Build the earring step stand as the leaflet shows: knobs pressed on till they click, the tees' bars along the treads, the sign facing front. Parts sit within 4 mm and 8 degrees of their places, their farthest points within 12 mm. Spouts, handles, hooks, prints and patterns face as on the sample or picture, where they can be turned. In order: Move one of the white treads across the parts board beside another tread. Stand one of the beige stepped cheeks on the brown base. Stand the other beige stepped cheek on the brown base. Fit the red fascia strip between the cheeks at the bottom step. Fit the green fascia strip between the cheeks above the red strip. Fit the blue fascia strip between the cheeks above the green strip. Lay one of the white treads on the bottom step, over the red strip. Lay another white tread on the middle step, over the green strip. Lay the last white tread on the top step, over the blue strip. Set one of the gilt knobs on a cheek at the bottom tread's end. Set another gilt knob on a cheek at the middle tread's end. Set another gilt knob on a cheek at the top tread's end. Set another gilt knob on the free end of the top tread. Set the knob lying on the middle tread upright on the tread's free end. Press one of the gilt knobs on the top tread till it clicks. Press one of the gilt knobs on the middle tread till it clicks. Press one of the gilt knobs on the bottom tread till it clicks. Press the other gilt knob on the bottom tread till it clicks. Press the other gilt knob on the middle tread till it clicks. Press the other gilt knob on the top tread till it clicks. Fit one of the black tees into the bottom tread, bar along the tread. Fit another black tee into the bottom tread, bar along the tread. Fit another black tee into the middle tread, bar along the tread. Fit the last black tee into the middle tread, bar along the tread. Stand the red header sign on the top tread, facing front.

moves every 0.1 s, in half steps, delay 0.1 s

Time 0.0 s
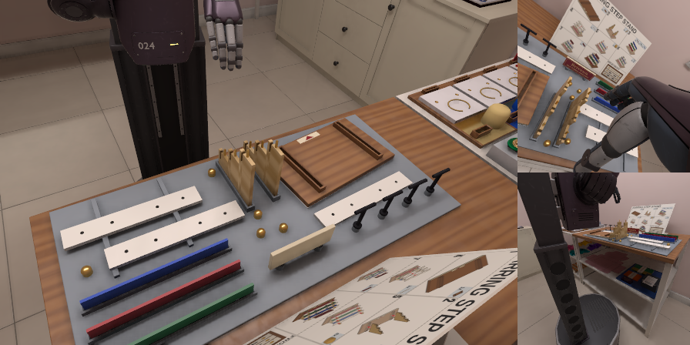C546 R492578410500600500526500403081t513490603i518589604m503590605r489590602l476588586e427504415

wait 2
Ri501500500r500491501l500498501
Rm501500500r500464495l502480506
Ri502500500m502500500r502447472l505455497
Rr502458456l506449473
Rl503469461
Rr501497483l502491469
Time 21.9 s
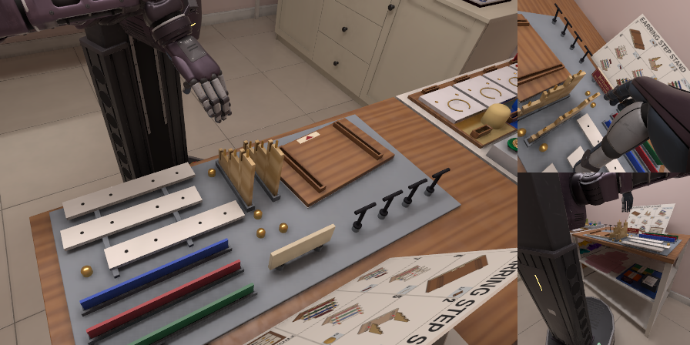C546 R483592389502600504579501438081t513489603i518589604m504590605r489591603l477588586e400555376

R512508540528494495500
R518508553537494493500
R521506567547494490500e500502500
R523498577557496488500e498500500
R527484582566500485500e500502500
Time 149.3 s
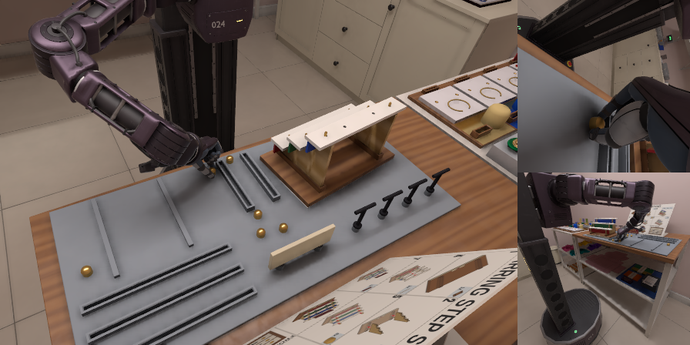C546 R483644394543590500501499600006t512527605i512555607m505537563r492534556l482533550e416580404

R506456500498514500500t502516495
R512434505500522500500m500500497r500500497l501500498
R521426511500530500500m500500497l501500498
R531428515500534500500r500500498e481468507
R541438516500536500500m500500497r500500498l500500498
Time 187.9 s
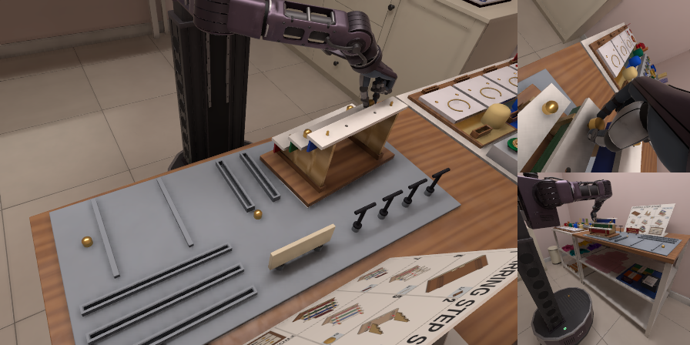C546 R575610426514598484582498557008t513525604i514554606m506538553r491536547l482535543e485562423

R416472455496518501500t499491500i499509500m500499507r500499505e415468482
R412484452496520501500t500496500i500504500r500499503e412476485
R409496451496526501500m499500504r500500502l501498503e411476492
R412500452494532501500r500500502l501499503
R410504453494534501500
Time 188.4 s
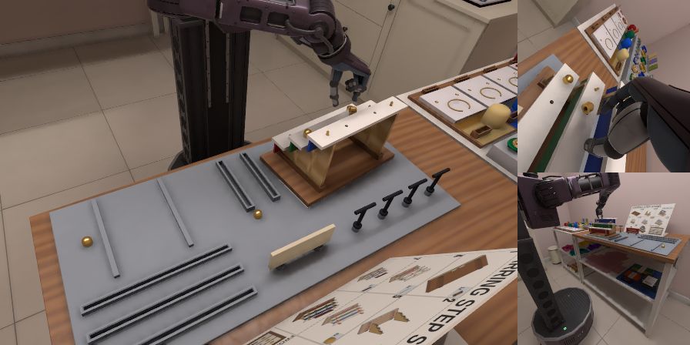C546 R554604414511597479591499542025t512514605i513566605m506536560r492534552l482533547e464555419

R407506451495532503500r500500502
R407510449495530503500m500500501r500500502l500500501
R407512449494528501500e419502512
R409512451496526501500e423504515
R407514449496524501500e426508519
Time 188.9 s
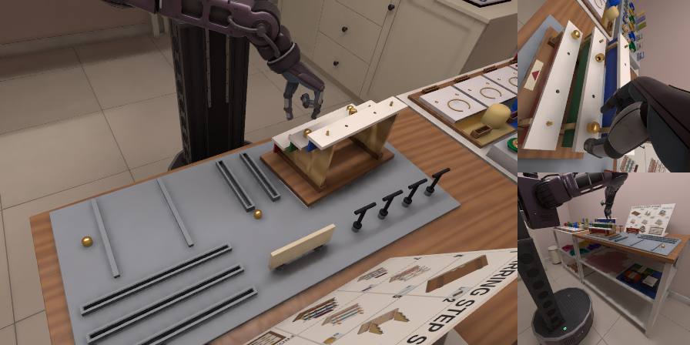C546 R529607400502596472599502514025t513514605i513566605m505536562r492534555l482532550e441553421

R409514449497524503500
R409516449495524503500
R407516449494524501500
R407516449496522501500
R407516449496522501500
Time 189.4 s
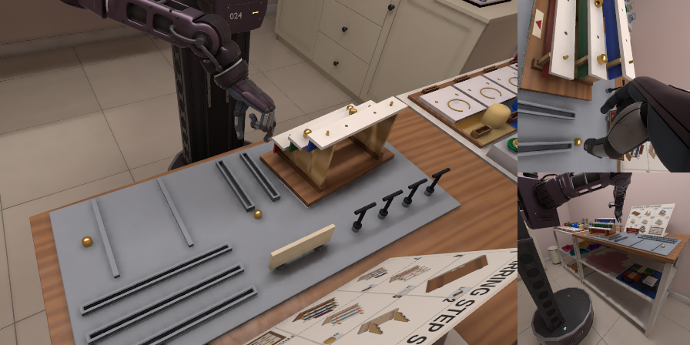C546 R503611386495595469600502492025t513514605i513566605m505536563r492534555l482532550e422557426

R409518449497522503500e456516523
R409518449495524503500e459514525
R409518449494526501500e463516524
R409520449494528501500
R409520449494528501500
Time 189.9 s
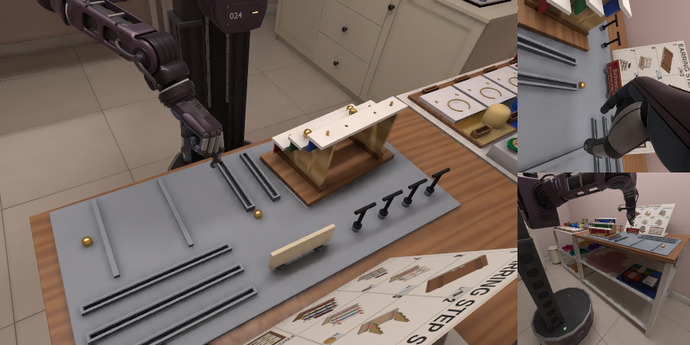C546 R478616372487594467596503471025t513514605i513566605m505536563r492534555l482532550e410563433

R409524449494530501500
R411524448494532501500
R414526452494534501500
R415530451492534502500
R415534451494526501500
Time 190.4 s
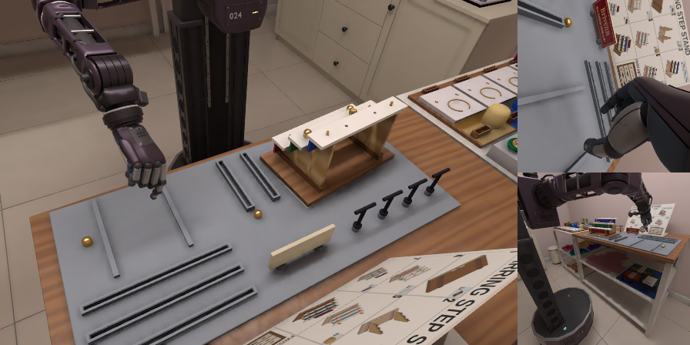C546 R454622358478592468584501445025t513514605i513566605m505536563r492534555l482532550e405567436

R416540453497518503500
R423550458496514501500
R437556464496512501500
R464550478496510501500
R483540492499508502500
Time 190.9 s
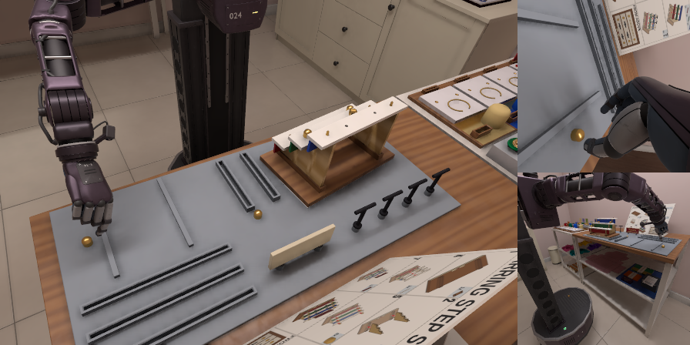C546 R432635346472591470573500431025t513514605i513566605m505536563r492534555l482532550e408572434

R496522499
R500506502
hold
hold
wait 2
R503498503
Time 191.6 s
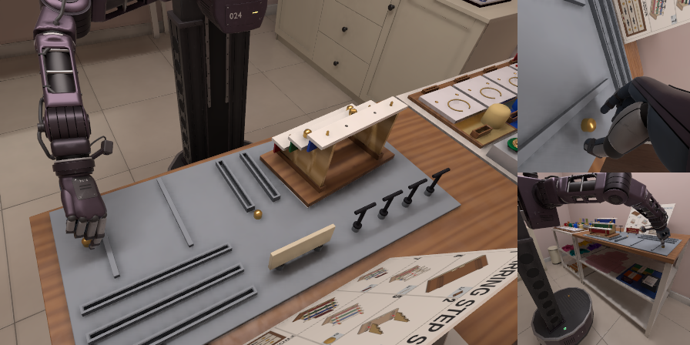C546 R430640345470591470570500429025t513514605i513566605m505536563r492534555l482532550e410574432

hold
hold
R502496501
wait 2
R500508502t500505500i499495500
R500516500
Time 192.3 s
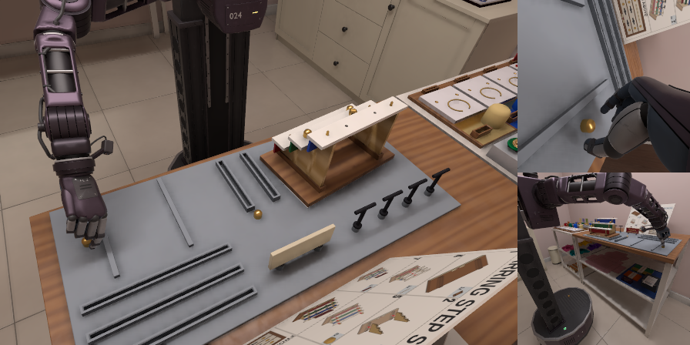C546 R430640345470591470570500429024t513514605i513566605m505536563r492534555l482532550e410574432

R500520500500500498500t500505500i500495500
R500516502t500504500i500495500
R501510504t500504500i500495500
Rt500505500i500495500
Rt501505500i501494500
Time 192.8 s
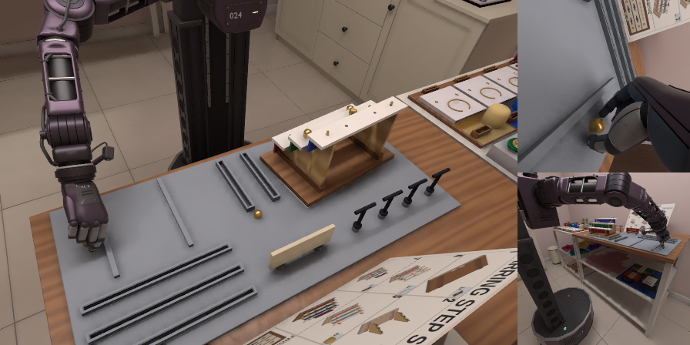C546 R430644344471591470570499429016t512519605i512559606m505536562r492534555l482532550e411576431

Rt501506500i501493500
Rt501506500i501492500
Rt501506499i501491499
Rt500506500i501490499
R499502504t500505500
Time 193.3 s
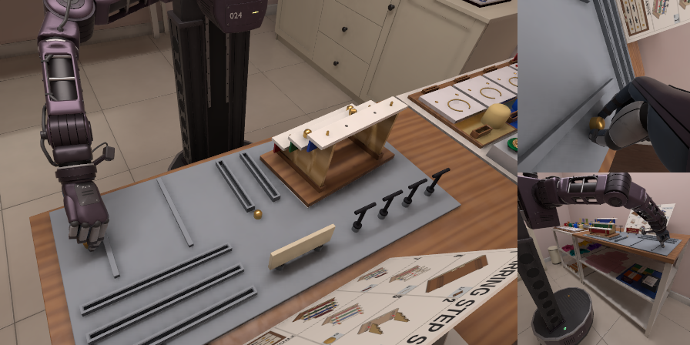C546 R431644344471591470570499429006t513527605i512555607m505536562r492534555l482532550e411576431

R499484504500498502500t501504498i502490497m500500499
R503462505500494502500t501510496i502484495m500500498r500500498l500501498
R521434511500486500500t502514494i503485494m500500497l501500498
R542418520500478500500t501511497i502491497r500500498l501500498
R561418528500478500500t500509497i501492497m500500497r500500498l501500498e485472514
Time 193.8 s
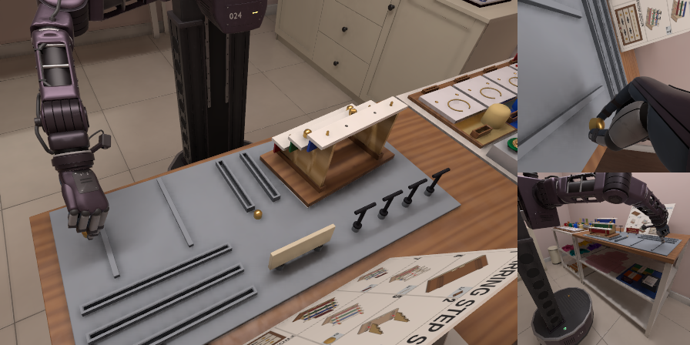C546 R433634345473591468575499434004t513527604i513551606m505536560r492534553l482533548e409573433

R576426532500478500500t501510497i501490497r500500498
R578440532500472500500t501512496i501488496m500500497r500500498l500500498
R574452531500466500500t501513496i502487496r500500498l500500498
R578458532500464500500t501514496i502485495m500500497r500500498
R585458536500462500500t501512496i502486495r500500498l500501498
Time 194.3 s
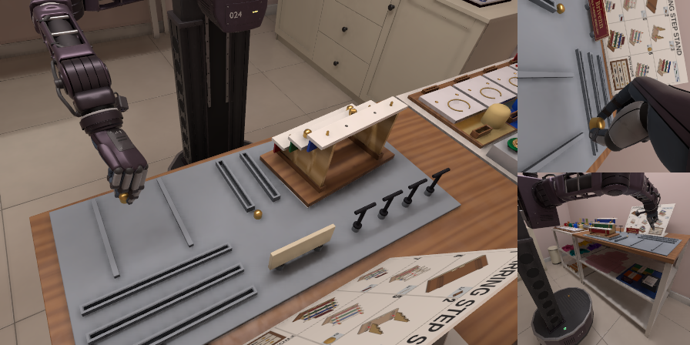C546 R452618353481590461589499455004t513527604i513552606m505537556r492534550l482533545e406568435

R592460539500462500500t501508498i502491497m500500498r500501498
R595462540500464500500m500501498e526480481
R599464539502466500500t500507498i501492498l500501499
R599464539502468500500m500501500r500501500l500501500
R599470541500470500500t501508498m500500501
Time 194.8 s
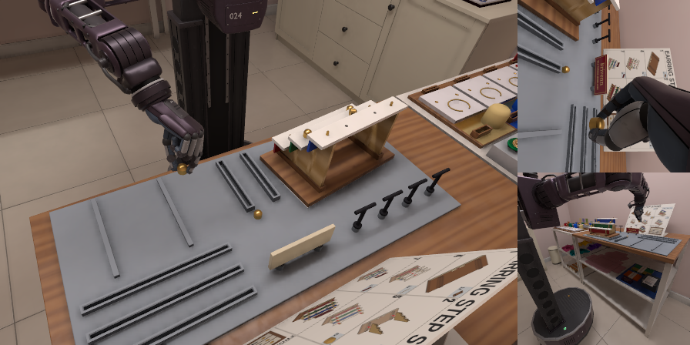C546 R477608362495590458599500487005t513527604i513552606m505538553r492534548l482534543e411564432

R599472541500470500500
R599472541500468500500e549480475
R599472541500466498500e552478477
R599472539500466498500
R597476540500464500500
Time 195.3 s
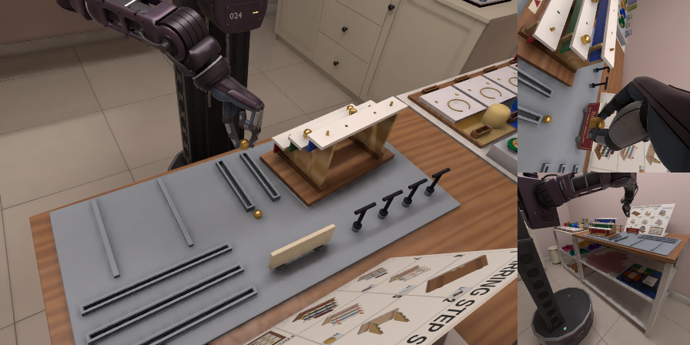C546 R504600373507590458599500516005t513527604i513552606m505537554r492535548l482535544e424559425

R592480539500462500500
R585482534500464500500
R581484533500466500500
R579488534500468498500e565498488
R583496535500476498500t500507498e571498488
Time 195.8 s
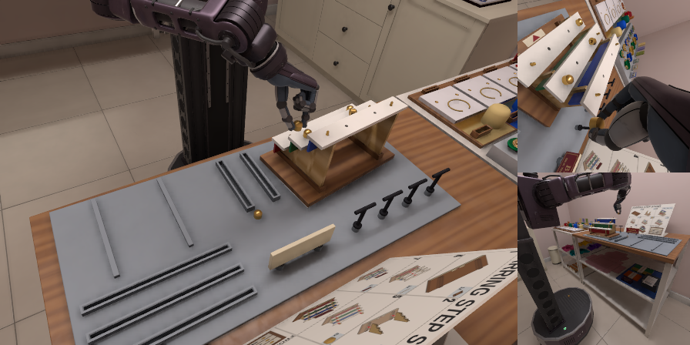C546 R527596382520590462588500547005t513527604i513552606m505537554r492535548l482535544e441558419

R583506533500484500500t500508498i502490497e570500493
R560520526500488500500t500507498i501491497
R533526514500490500500
R510518506t500508498i501492498
hold
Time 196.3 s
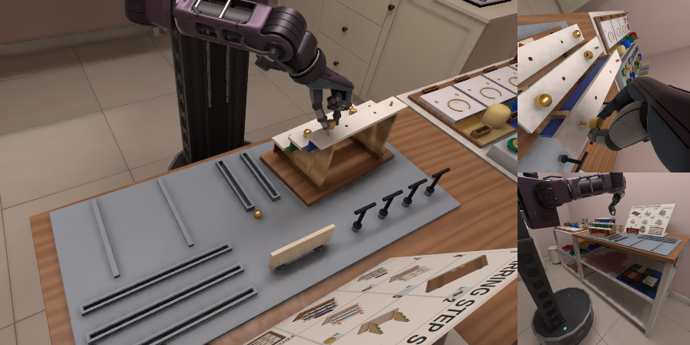C546 R543600388525591466581500559005t513527604i513552606m505537554r492535548l482535544e456560418

hold
hold
R500502502500500498500
R500508502501500496500
R499512502
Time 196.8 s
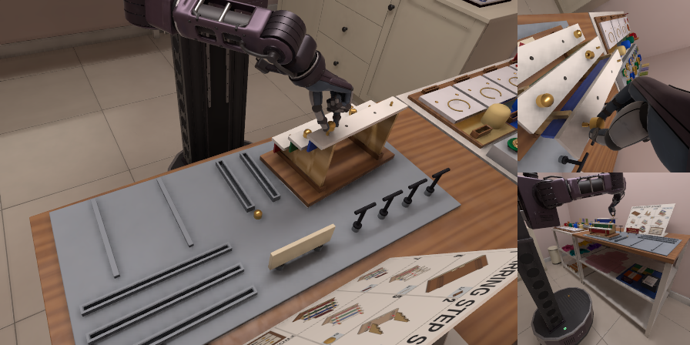C546 R543600388526590466581499559005t513527604i513553606m505537554r492535548l482535544e456560418

R499514502
R500514502
R501512504
R503508503
hold
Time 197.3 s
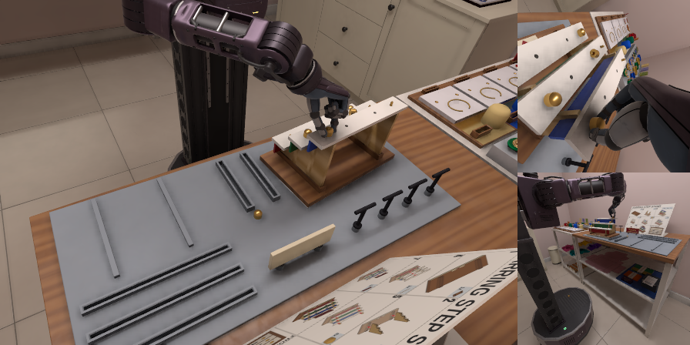C546 R542604388527590466581498559005t513527604i513552606m505537554r492535548l482535544e455563417

R500502502t501509497i502490497
Rt501510497i502488496m500500499
Rt501508497i501490497
Rt500503499i500497499m500501500
R500500502t500499500i500502500m500500501
Rt500497500i500504500
Rt500495500i499505500
Rt501485500i500515499m500500502r500500502l500500501
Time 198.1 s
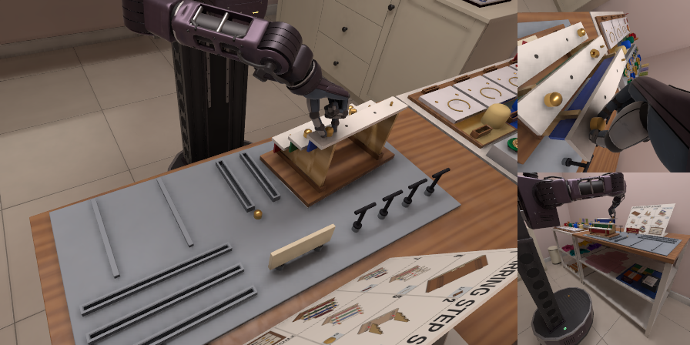C546 R542604388527590466581498559008t512525604i513554606m505537554r492535548l482535544e455563417

Rt501484500i500515499m500501503r500500503l501498503
Rt501485499i500508499m500499505r500499503
Rt501490499i501500500m500499506l500499502
Rt501494500i500497501m500499504r500500502l500500501
Ri500498500m500500502r500500502l500500501
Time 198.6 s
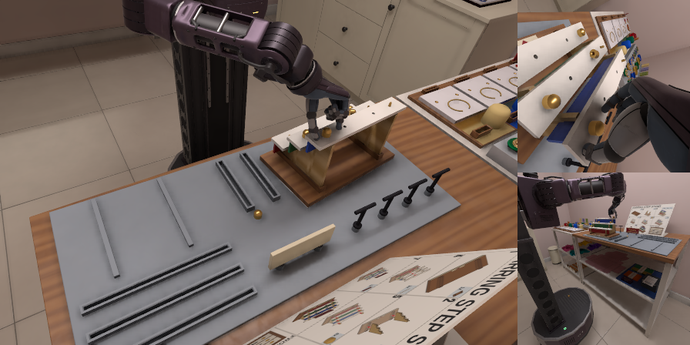C546 R542604388527590466581498559032t513507603i513567605m505537561r492534552l482533547e455563417

Rt501500501m500500501l500500501
Rt501502501r499500502l500500501
Rt501503500l500500501
Rt501504500l500500501
Rt501505500r500500501l500500501
Rl500500501
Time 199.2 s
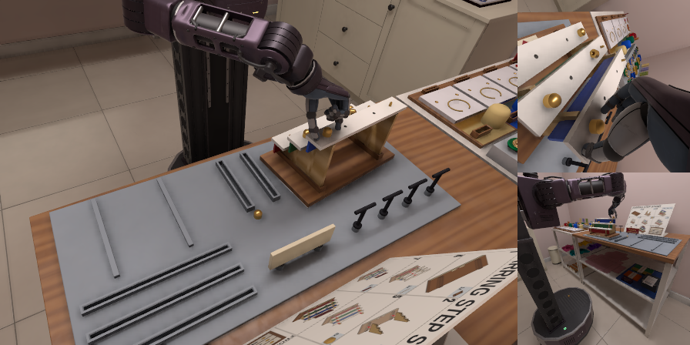C546 R542604388527590466581498559030t513508604i513565605m505536562r491534555l482533549e455563417

Rt501504500
Rt501504500
Rt501504500
R500496502t501504500
R500482502
R496466499t500502500
R476458486500504500500t499500500
